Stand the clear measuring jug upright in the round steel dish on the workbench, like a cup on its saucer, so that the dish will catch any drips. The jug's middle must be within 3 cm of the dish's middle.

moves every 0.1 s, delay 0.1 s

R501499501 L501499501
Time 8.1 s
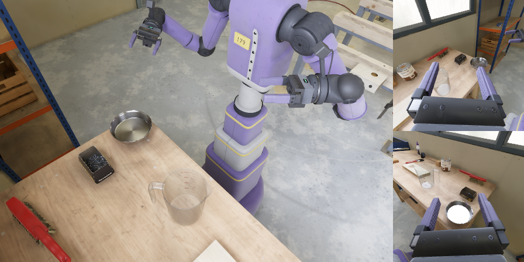C551 R459629441481507402404476516068e514657490 L539603365400507506508522597068e615640388

L496505499500499499500
L489513496501498496500
R500500501 L480522493502496493500
L473531489503493490500
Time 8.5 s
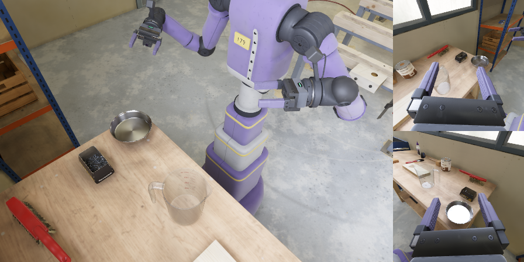C551 R459629441481507402404476516068e514657490 L535607363401511504506521598068e615640387

L469536487504492488500
L469537487505491486500
L469537486505491485500e485489476
L470537486504491486500e474498479
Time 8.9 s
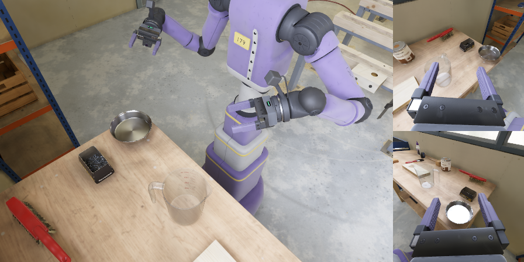C551 R459629440481507402404476517068e514657490 L521624357405530494498514599068e614635380

L470537487504490486500e466507484
L470537487505490486500e459512488
L470536487504491486500
L471535488503492487500
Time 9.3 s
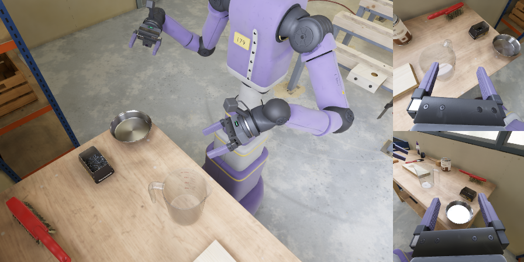C551 R459629440481507402404476517068e514657490 L505642350416552483486509599068e595638373

L475530490503493490500
L481522493502495493500
L490512497501497496500
L497504500
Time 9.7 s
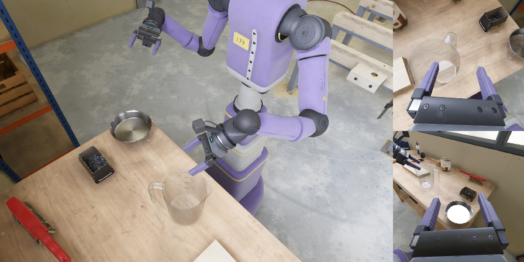C551 R459629441481507402404476517068e514657490 L496653347424562479480508598068e583641373

hold
L501499500500500500500
hold
hold
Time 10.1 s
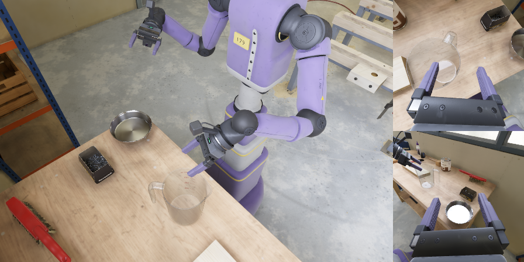C551 R459629441481507402404476517068e514657490 L496653347425562479480508598068e583641373

hold
hold
L502499501
hold
L502499501
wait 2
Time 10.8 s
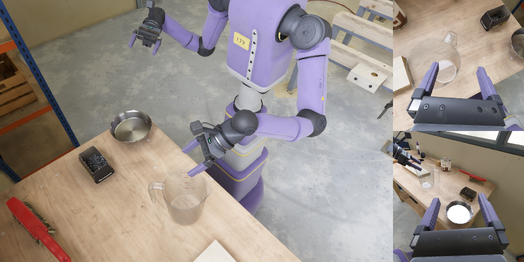C551 R459629441481507402404476516068e514657490 L496653347425562479480508598068e583641373

L496507500
L490515499500500500479
L487520498
L487521497500500500469
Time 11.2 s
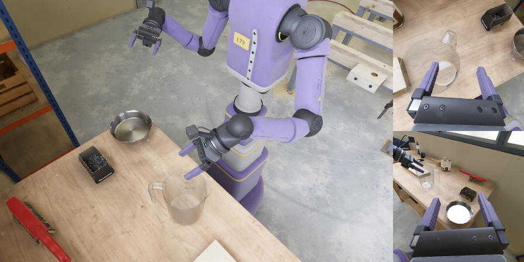C551 R459629441481507402404476517068e514657490 L493657346425562479480508598068e581642374

L490517498
L494511499
L498505501
L500501501
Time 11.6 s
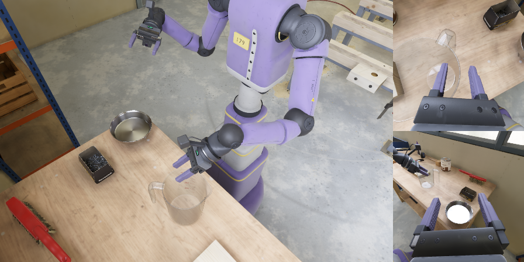C551 R459629441481507402404476517068e514657490 L488664346425562479480508598037e576643376

hold
hold
L502499500500500500463
hold
L501499501
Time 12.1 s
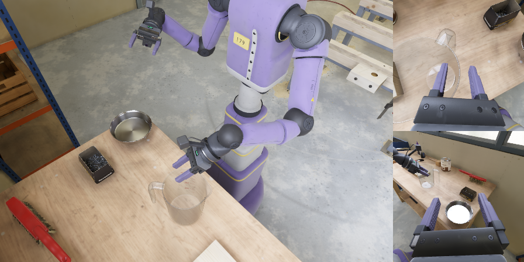C551 R459629441481507402404476516068e514657490 L488664345425562479480508598031e576643376

hold
hold
hold
L501497501
L500488503
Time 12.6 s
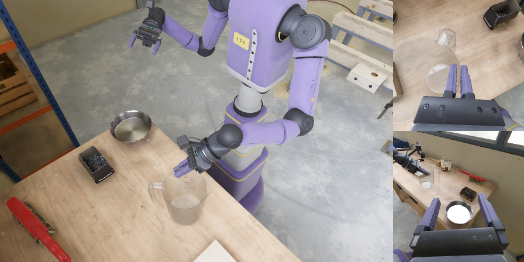C551 R459629441481507402404476516068e514657490 L488664346425563479480508598007e576643376

L497476507
L491467518499503500500
L484464529499506500500
L479472538500508501500
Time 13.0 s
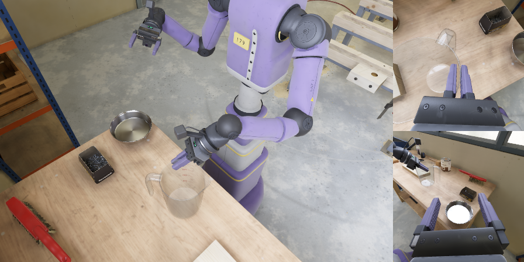C551 R459629441481507402404476516068e514657490 L486656349425563480481508598007e574642374

L475483545500510501500
L473492548500511500500
L473497548500511500500
L474498549500511501500
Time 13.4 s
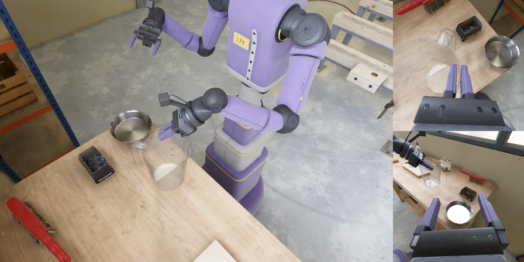C551 R459629441481507402404476517068e514657490 L474647371423563492497508600007e561641378

L474499549500511501500
L474499548500511500500
L475499548500511500500
L475499548500511501500e472495523
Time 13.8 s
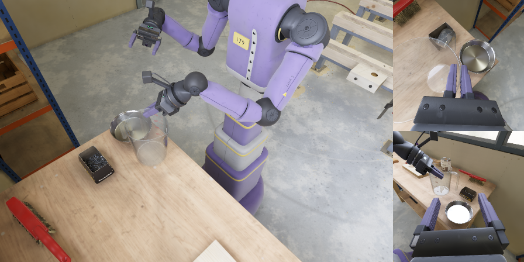C551 R459629441481507402404476517068e514657490 L462647392422563505513508599007e549639385

L475500548500510501500
L476502547500509500500
L478503543499508500500
L483503534499505501500e481486513
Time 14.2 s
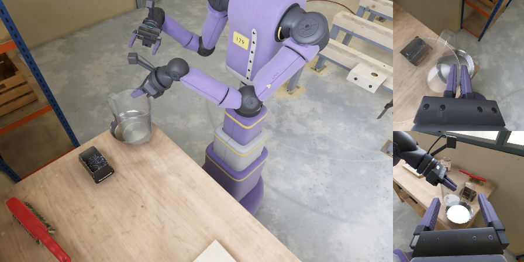C551 R459629441481507402404476517068e514657490 L451648413424563517527508596007e538636396

L489503523500503501500e487487506
L496502511e492492503
hold
hold
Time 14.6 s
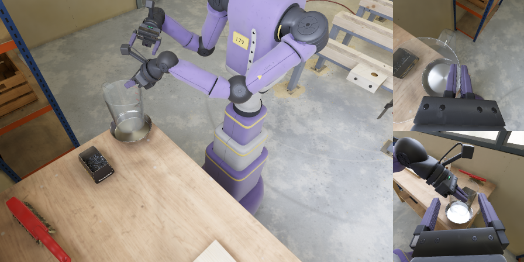C551 R459629441481507402404476517068e514657490 L446650422424562520531508595007e535633398

hold
hold
hold
L502508500
L502518499e501500498
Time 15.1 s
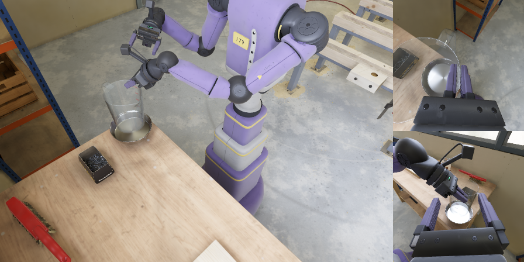C551 R459629441481507402404476517068e514657490 L446650422424562520531508595007e535633398

L502520498e501500498
L503518498
L503514499
L503509500
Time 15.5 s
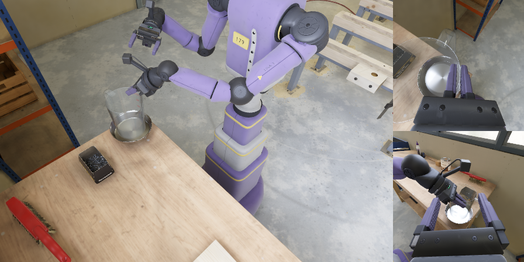C551 R459629441481507402404476516068e514657490 L446659421424562520531508595007e536634397

hold
hold
hold
L502499500
hold
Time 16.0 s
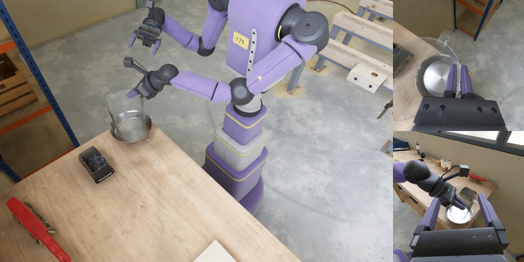C551 R459629441481507402404476517068e514657490 L446661421424562520531508595007e537635398

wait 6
L502499500500500500524
hold
hold
hold
hold
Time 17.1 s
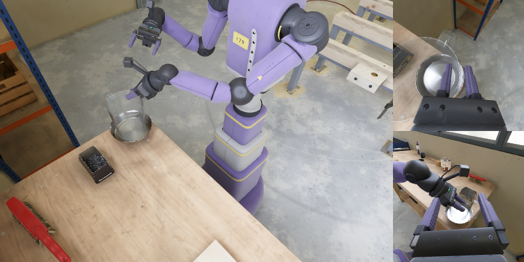C551 R459629441481507402404476517068e514657490 L446661421424562520531508595031e537635398

hold
L502499500500500500518
L505495499
L510488498500500500523
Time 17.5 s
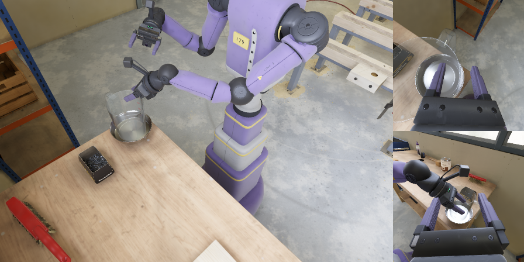C551 R459629441481507402404476517068e514657490 L446661421425563520531508595049e537635398

L516479496
L522471494
L525468493
L525469493
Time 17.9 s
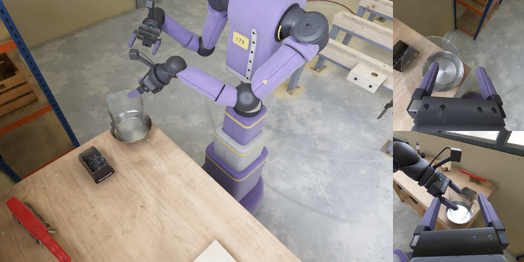C551 R459629441481507402404476516068e514657490 L455649418424562519531508595068e541635390

L522474494
L517480496
L511488498
L505495499
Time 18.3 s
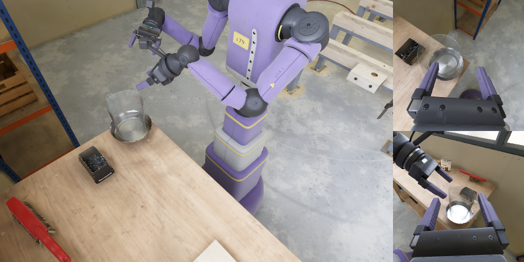C551 R459629441481507402404476516068e514657490 L462640416424563520531508595068e544634385

hold
hold
hold
hold
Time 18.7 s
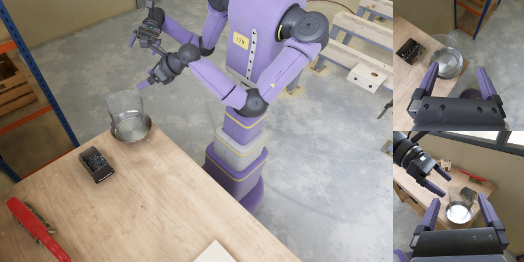C551 R459629441481507402404476516068e514657490 L462640416425563520531508595068e544634385

hold
hold
hold
hold
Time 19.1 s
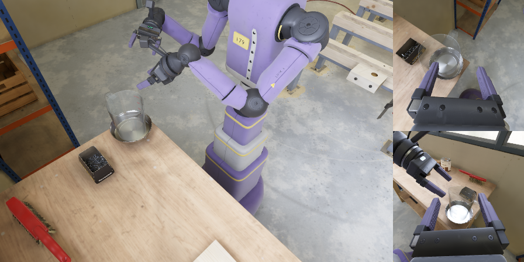C551 R459629441481507402404476516068e514657490 L462640416425563520531508595068e544634385

done
